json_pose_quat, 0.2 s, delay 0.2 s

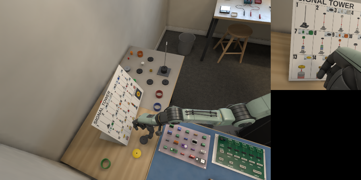R 825 -83 98, 31 28 -91, 65 -76 -1, 33, tips 20 20 138, 21 92 138, 8 52 89, -14 48 79. Base. Camera 829 209 960, -2 -57 -82, -98 17 -9
{"arm": {"position": [0.825, -0.083, 0.098], "rotation": [0.079, -0.916, -0.340, -0.199], "gripper": 0.033, "thumb": [0.020, 0.020, 0.138], "index": [0.021, 0.092, 0.138], "middle": [0.008, 0.052, 0.089], "ring": [-0.014, 0.048, 0.079]}, "base": [0.000, 0.000, 0.000]}

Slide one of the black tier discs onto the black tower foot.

{"arm": {"position": [0.828, -0.086, 0.092], "rotation": [0.077, -0.918, -0.334, -0.202], "gripper": 0.036, "thumb": [0.020, 0.018, 0.136], "index": [0.021, 0.094, 0.138], "middle": [0.008, 0.053, 0.090], "ring": [-0.014, 0.048, 0.080]}}
